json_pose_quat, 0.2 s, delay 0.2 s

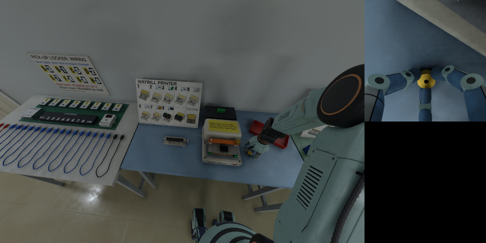R 391 -152 19, 0 0 -100, 100 -2 0, 19, tips 0 -15 146, 15 9 146, -17 10 146. Base. Camera 49 217 692, 63 6 -78, 9 -100 0
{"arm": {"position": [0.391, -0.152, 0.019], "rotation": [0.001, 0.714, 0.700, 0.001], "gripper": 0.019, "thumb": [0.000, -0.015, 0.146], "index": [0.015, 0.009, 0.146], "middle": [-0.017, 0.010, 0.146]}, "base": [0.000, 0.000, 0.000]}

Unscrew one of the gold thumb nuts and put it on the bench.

{"arm": {"position": [0.392, -0.152, 0.033], "rotation": [0.000, 0.713, 0.701, 0.001], "gripper": 0.027, "thumb": [0.000, -0.019, 0.146], "index": [0.019, 0.011, 0.146], "middle": [-0.020, 0.012, 0.147]}}
